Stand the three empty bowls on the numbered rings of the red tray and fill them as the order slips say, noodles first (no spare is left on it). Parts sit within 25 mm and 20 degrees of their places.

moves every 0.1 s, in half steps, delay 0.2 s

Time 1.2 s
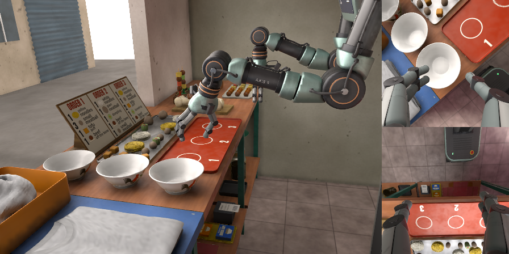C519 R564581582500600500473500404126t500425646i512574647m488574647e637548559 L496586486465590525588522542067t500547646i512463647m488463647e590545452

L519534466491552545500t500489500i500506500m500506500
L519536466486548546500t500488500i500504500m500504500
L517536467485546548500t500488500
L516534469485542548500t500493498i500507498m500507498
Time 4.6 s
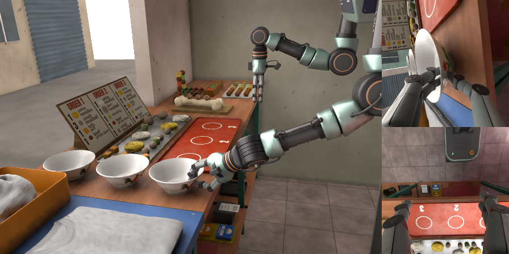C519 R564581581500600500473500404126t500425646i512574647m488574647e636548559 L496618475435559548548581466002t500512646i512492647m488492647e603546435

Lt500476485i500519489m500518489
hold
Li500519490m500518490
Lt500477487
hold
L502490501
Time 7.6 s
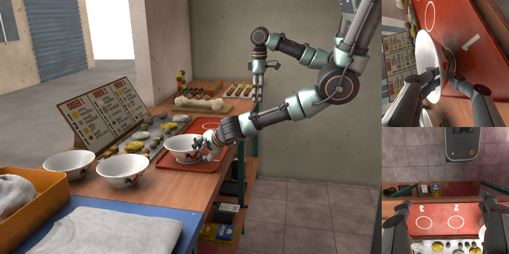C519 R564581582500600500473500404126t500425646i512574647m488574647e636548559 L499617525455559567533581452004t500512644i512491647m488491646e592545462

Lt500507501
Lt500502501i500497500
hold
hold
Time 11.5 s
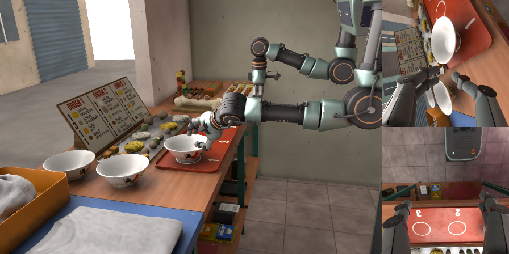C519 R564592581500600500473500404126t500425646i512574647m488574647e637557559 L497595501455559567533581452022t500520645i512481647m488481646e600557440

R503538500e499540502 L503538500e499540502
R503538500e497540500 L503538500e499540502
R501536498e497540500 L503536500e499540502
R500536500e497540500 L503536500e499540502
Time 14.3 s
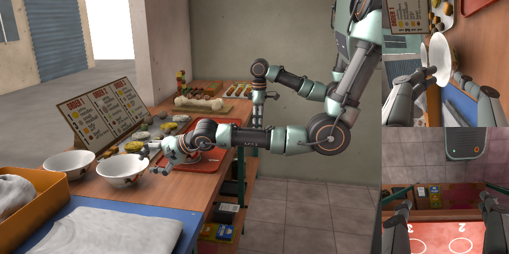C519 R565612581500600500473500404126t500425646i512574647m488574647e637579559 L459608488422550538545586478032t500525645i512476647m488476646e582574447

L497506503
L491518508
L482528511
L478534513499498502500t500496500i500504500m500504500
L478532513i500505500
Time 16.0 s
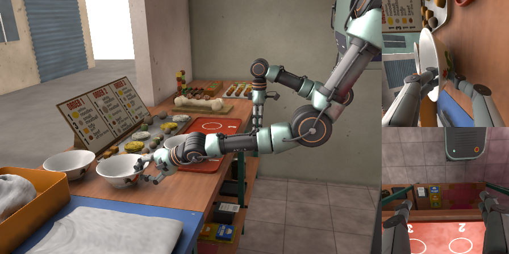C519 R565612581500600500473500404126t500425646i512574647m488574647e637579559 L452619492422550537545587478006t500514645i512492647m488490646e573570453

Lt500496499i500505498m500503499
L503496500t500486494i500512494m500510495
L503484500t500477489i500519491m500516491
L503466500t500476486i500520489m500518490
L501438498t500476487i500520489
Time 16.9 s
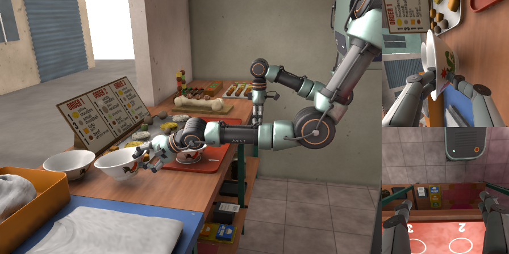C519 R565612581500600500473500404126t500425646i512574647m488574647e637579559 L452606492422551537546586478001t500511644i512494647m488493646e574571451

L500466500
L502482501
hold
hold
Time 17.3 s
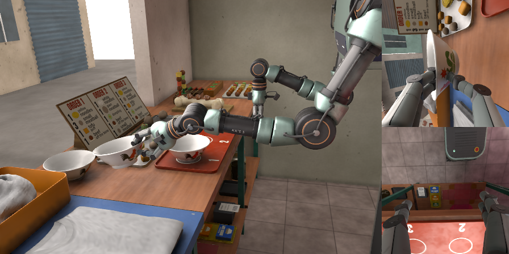C519 R564612581500600500473500404126t500425646i512574647m488574647e637579559 L452597492422551537546586478001t500511644i512494647m488493647e574571451

hold
L503496500500500503500
hold
B502501494
Li500523487m500520489 B505502484
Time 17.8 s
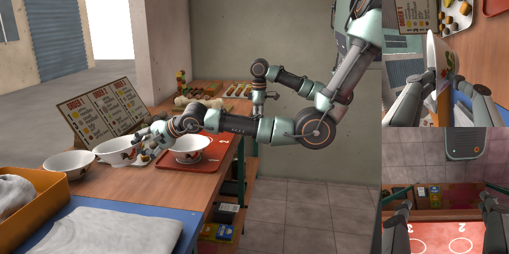C519 R564612581500600500473500404126t500425646i512574647m488574647e637579559 L452596492422550537545586478001t500511644i512494647m488493647e575571451

B508504473
L500496500502500501500 B511506462
L502496501 B514507451
B517508443
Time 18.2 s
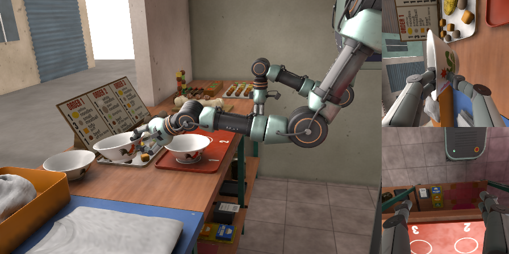C519 R567612585500600500467500406126t500425646i512574647m488574647e637579559 L449596502424550542544586475001t500511644i512494647m488493647e570571453

B520509435
B522510428
B522510426
B523511422
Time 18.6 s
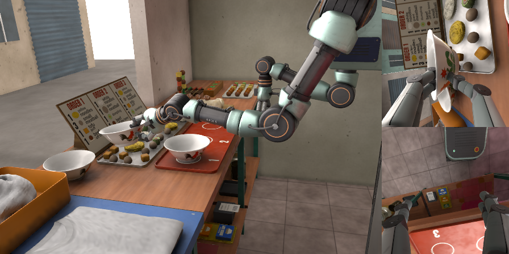C519 R574612596500600500451500413126t500425646i512574647m488574647e639579558 L444596536433550555539587468001t500511644i512494647m488493647e556571465

B524511420
B523511421
B523510422
B522510427
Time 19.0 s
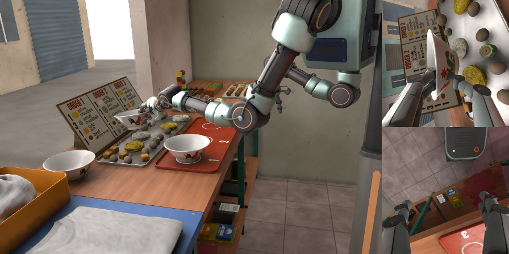C519 R587612608500600500432500427126t500425646i512574647m488574647e641579556 L446596579447550569531586460001t500511644i512494647m488493647e539571484

B520509433
B518508440
Lt500479490 B515507449
B512507457
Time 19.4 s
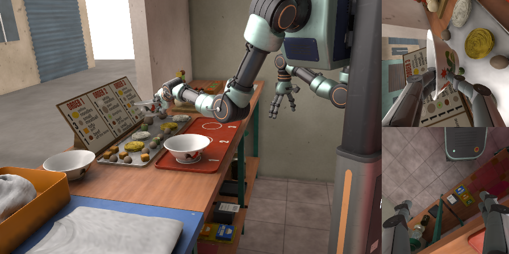C519 R601612617500600500418500443126t500425646i512574647m488574647e643579554 L457596619463550578521586454001t500511644i512494647m488493647e527571506

B509505466
B506503478
B503501490
hold
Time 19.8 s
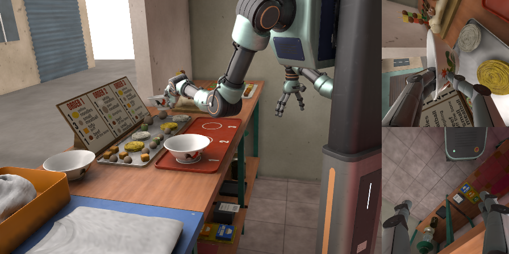C519 R610612620500600500412500453126t500425646i512574647m488574647e644579552 L467596639473550582516586452001t500511644i512494647m488493647e523571520

Li500524486
hold
hold
hold
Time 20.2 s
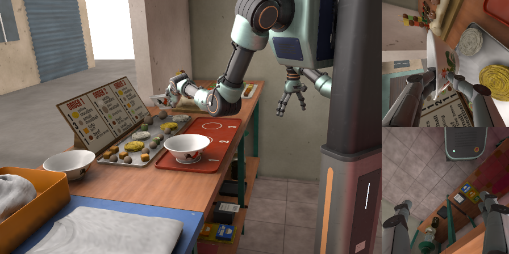C519 R611612620500600500411500454126t500425646i512574647m488574647e644579552 L468596640473550582515586452001t500512644i512494647m488493647e523571522

hold
hold
hold
L512498492
L522500487
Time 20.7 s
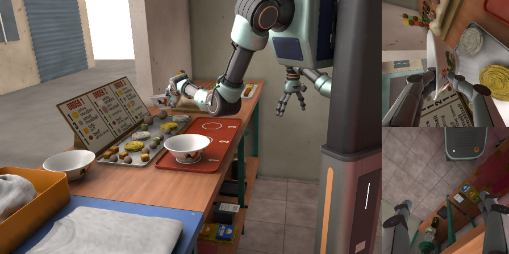C519 R611612620500600500411500453126t500425646i512574647m488574647e644579552 L468596640473550582515586452001t500512644i512494647m488493647e523571522

L537502479502506501500
L549502471502510501500
L564508460502516501500
L576510452503522500500
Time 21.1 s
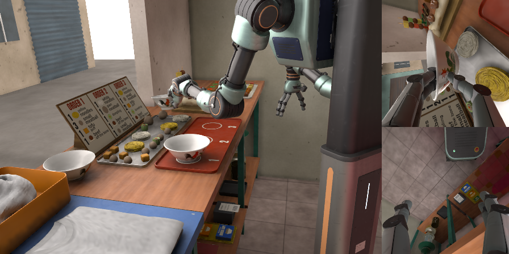C519 R611612620500600500411500453126t500425646i512574647m488574647e644579552 L472597638474550583514586452001t500512644i512494647m488493647e525573520

L584512448503526500500
L586512450503526500500
L586514450502526501500
L586518450502526501500
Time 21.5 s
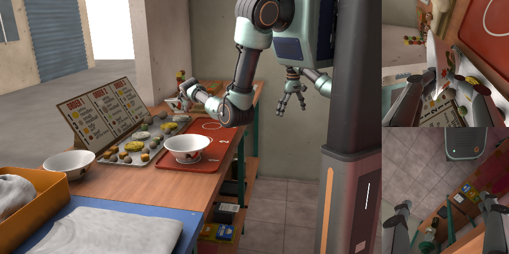C519 R611612620500600500411500454126t500425646i512574647m488574647e644579552 L487600628487550586507587451001t500512644i512494647m488493647e532577508

L578522456501524498500
L569530459501522498500
L554534468503514500500
L542540476503508500500
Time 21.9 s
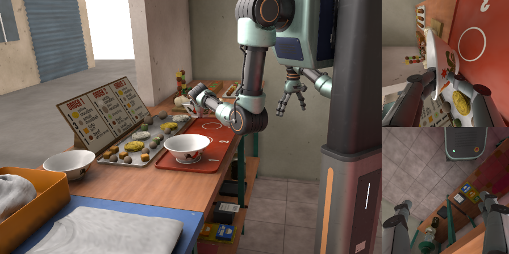C519 R611612620500600500411500454126t500425646i512574647m488574647e644579552 L505604618502550586498586450001t500512644i512494647m488493647e541579497

L527540484
L518536489
L507524495
L503518497498500499500t500484493i500519490m500515492
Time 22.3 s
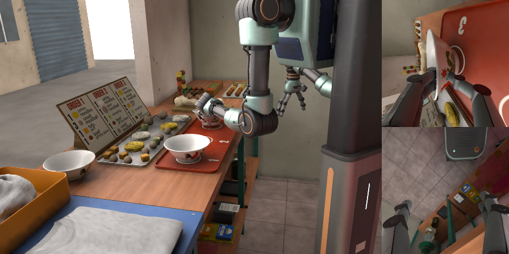C519 R611612620500600500411500454126t500425646i512574647m488574647e644579552 L515613613509550586495587451001t500512644i512494647m488493647e546579492

L501508498t500494498i500506497m500505498
Lt500500499i500499500m500498500
Lt500501499i500497500m500497500
Lt500502499i500496500m500496500
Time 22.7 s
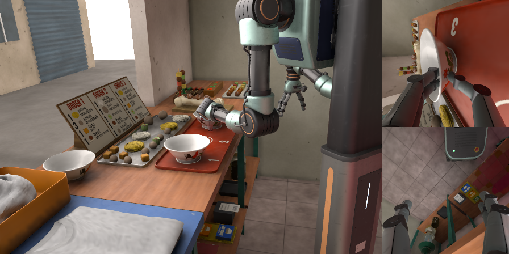C519 R611612620500600500411500453126t500425646i512574647m488574647e644579552 L515617612509550586495586450001t500513645i512495647m488494646e547579492

Lt500503500i500496500m500495500
Lt500509501i500488500m500490501
Lt500509501i500490500
Lt500504501m500494500
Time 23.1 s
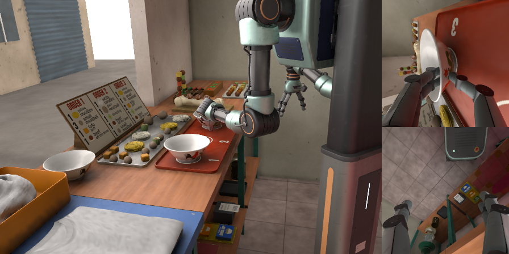C519 R611612620500600500411500454126t500425646i512574647m488574647e644579552 L516617612509550586495587450008t500516644i512491647m488490646e547579492

Lt500498501
Lt500497500
hold
hold
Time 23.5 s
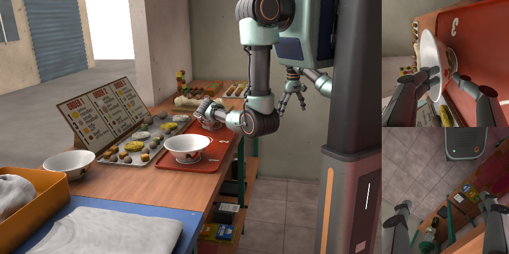C519 R611612620500600500411500454126t500425646i512574647m488574647e644579552 L516617612509550586495587450023t500522646i512481647m488482647e547579492

hold
L500484487
L497468476
L489452461500498500500
L476444448496496499500t500504500i500496500m500496500
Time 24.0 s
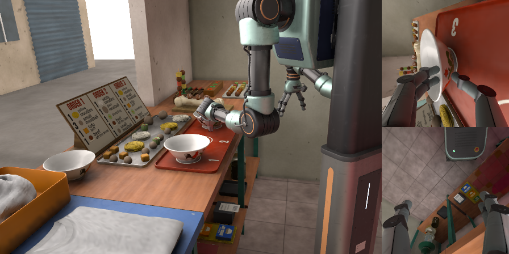C519 R611612620500600500411500454126t500425646i512574647m488574647e644579552 L516616612509550586495587450022t500520645i512481647m488481647e547579491

L454458437490490497500t500505500i500495500m500495500
L434478430484482494500
L425490430481472492500
L424492432477464490500
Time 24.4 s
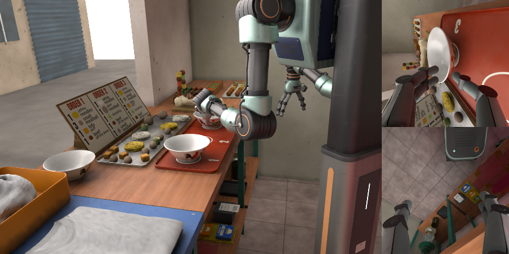C519 R611612620500600500411500453126t500425646i512574647m488574647e644579552 L510607601506553584498585447028t500523645i512478647m488478647e540577480

L426492433475460492500
L427492432477458493500
L427492432480454496500
L427494432481454497500
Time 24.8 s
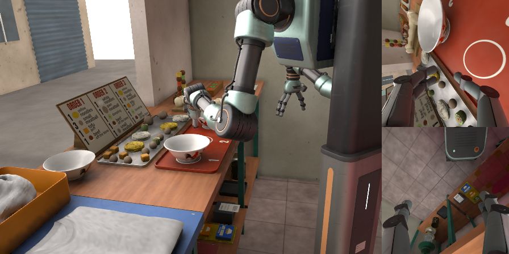C519 R611612620500600500411500454126t500425646i512574647m488574647e644579553 L493605587491566574517574435032t500525645i512476647m488476647e524571468

L425494430486452498500
L425494430487452500500
L425494430489450504500
L426496433491452508500
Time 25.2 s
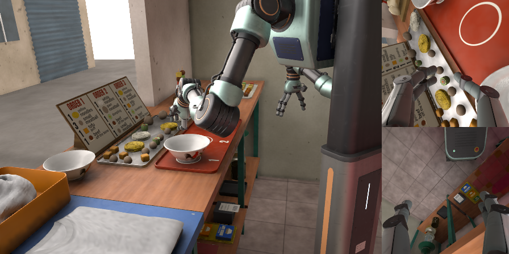C519 R611612620500600500411500454126t500425646i512574647m488574647e644579552 L476605572471576558540565436032t500525645i512476647m488476647e511562460

L427496432495450509500
L427494432497452510500
L425494430498452514500
L427496432501452517500
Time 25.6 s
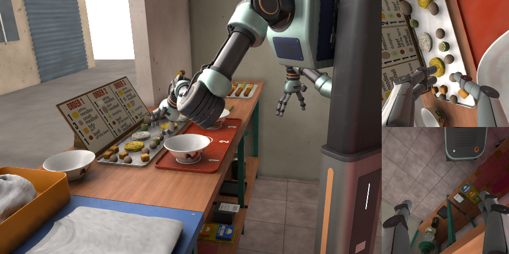C519 R611612620500600500411500453126t500425646i512574647m488574647e644579553 L459604557450578539559563449032t500525645i512476647m488476647e502553456

L425496430504452520500
L425496430506454521500
L427496432506458524500
L425496430508460525500
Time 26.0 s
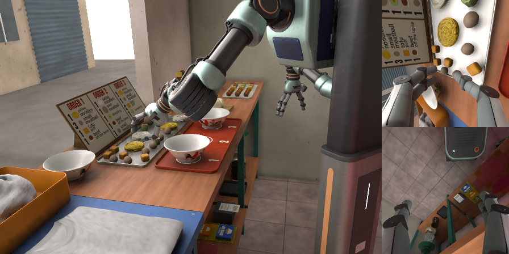C519 R610612620500600500411500454126t500425646i512574647m488574647e644579552 L442603542432571519565571472032t500525645i512476647m488476647e497547454

L427500432510464525500
L429502436510472522500
L435508444507482517500
L446514456502488510500
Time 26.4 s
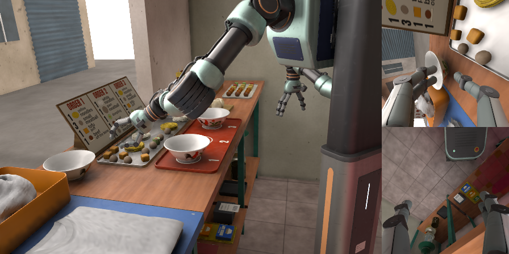C519 R610612620500600500411500454126t500425646i512574647m488574647e644579552 L425603527418557500557582495032t500525645i512476647m488476647e496547454

L464516472500494506500
L479516485
L492510493
hold
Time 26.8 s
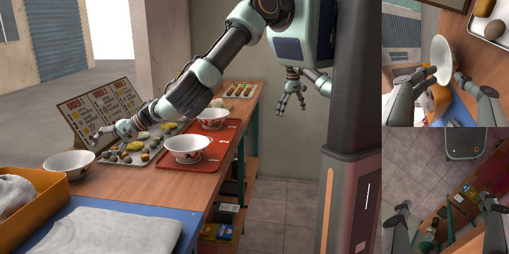C519 R610612620500600500411500454126t500425646i512574647m488574647e644579552 L413606517414550494550586503032t500525645i512476647m488476647e495546455

L503496500
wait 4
L504496501
hold
hold
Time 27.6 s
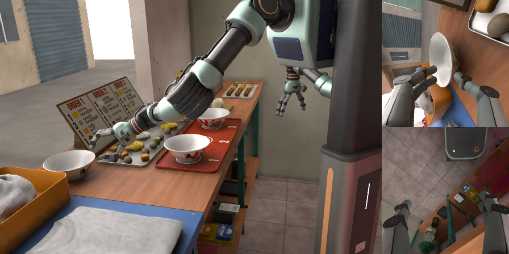C519 R610612620500600500411500453126t500425646i512574647m488574647e644579552 L411607517414550494550587503032t500525645i512476647m488476647e496547456

hold
L496506499
L489516498
L481528497
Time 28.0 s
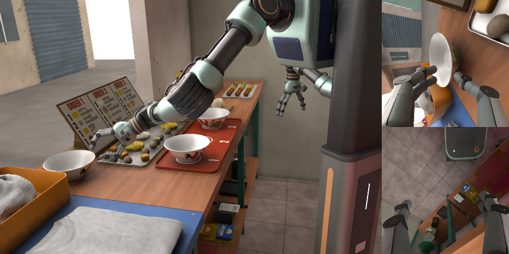C519 R610612620500600500411500454126t500425646i512574647m488574647e644579553 L411607517414550494550587503032t500525645i512476647m488476647e496547456

L477534496t500496500i500505500m500504500
L477532496t500495500i500506500m500505500
L481528497t500495500i500506500m500505500
L487520500t500495500i500506499m500505500
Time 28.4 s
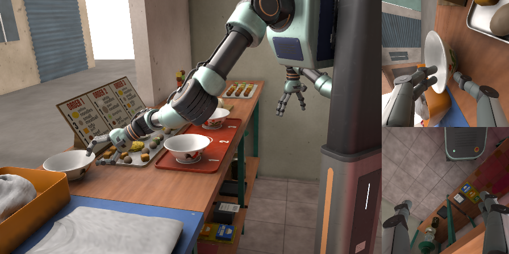C519 R610612620500600500411500453126t500425646i512574647m488574647e644579553 L407614516414550494550587503028t500523645i512478647m488478647e498552459

L493510499t500495500i500506499m500505500
L498502499t500495500i500506500m500505500
Lt500495500i500505500m500505500
Lt500495500i500505500m500505500
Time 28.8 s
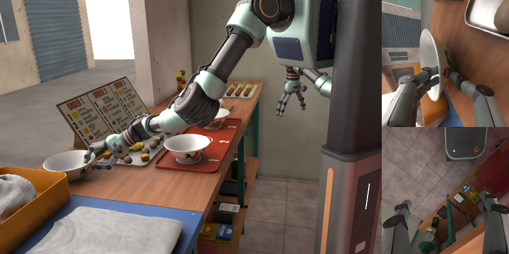C519 R610612620500600500411500454126t500425646i512574647m488574647e644579552 L404618516414550494550587503015t500517645i512485646m488484647e500556463

Lt500495500i500505500m500505500
Lt500500499i500505500m500505500
L501496498t500501500i500505500m500505500
Li500500499m500506500
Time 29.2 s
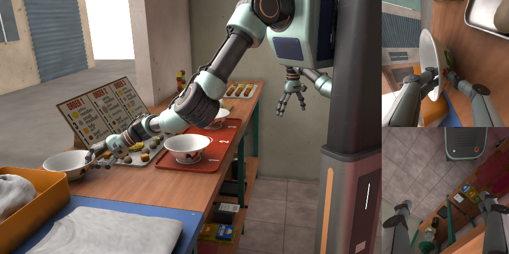C519 R610612620500600500411500454126t500425646i512574647m488574647e644579552 L404619516414550494550587503005t500512646i512491647m488490647e500556464

Lt500489496i500507497m500506497
Lt500479490i500514493m500512493
Lt500473485i500520490m500518490
L503494500502500501500t500475486m500518490
L503484500m500519490
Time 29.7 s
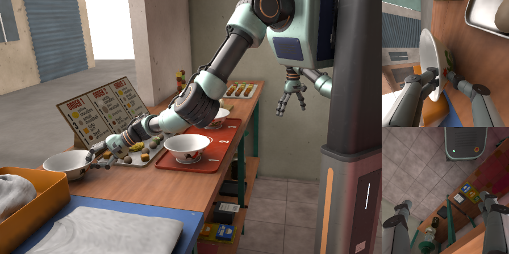C519 R610612620500600500411500454126t500425646i512574647m488574647e644579552 L404619516414550494550587503001t500511645i512493646m488493647e500556464

L504468501t500477487
L513448503i500520490
L525436508500504500500
L545434528500516500500i500522488m500520489
